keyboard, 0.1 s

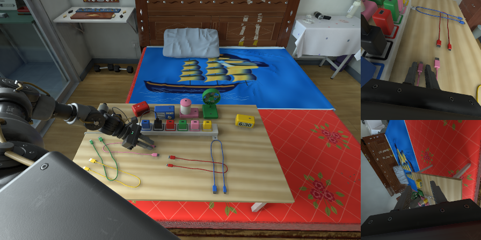R 551 451 200, -4 62 78, -6 78 -62, 47. L -140 683 459, 77 63 -7, -10 0 -100, 22. Base. Head 31 48. Camera 1459, 0 74 67, 100 0 0

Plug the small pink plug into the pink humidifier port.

L> x21
